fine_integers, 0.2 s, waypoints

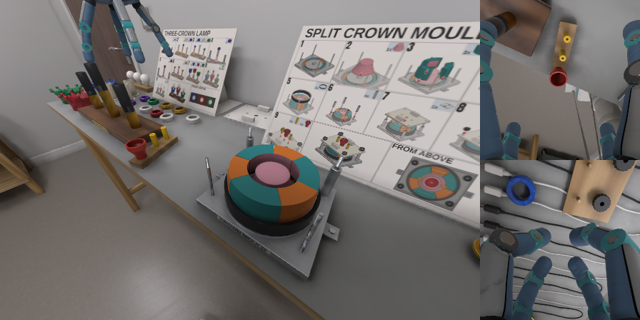R 156 -690 153, 0 0 -100, -62 78 0, 27, tips 0 -20 123, 21 0 123, 0 20 123, -20 0 123. L 504 313 219, 0 -1 -100, 74 -67 0, 126, tips 0 73 123, 73 0 123, 0 -72 124, -73 0 123. Base. Head 11 38. Camera 160 17 251, 77 16 -62, 20 -98 0
15642,-68962,15315,-10349,29645,62,2721,0,-2034,12349,2074,0,12282,0,2027,12262,-2032,0,12342,50357,31313,21893,28650,12756,-95,12610,0,7297,12344,7267,0,12304,0,-7200,12354,-7285,0,12309,0,0,0,1996,6674

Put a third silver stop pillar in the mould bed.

13255,-73540,14004,-9961,29782,64,2694,0,-2032,12353,2085,0,12278,0,2094,12261,-2021,0,12346,50371,31312,21879,28654,12758,-95,12610,0,7288,12348,7210,0,12330,0,-7294,12324,-7284,0,12330,24,-2,1,1991,6673
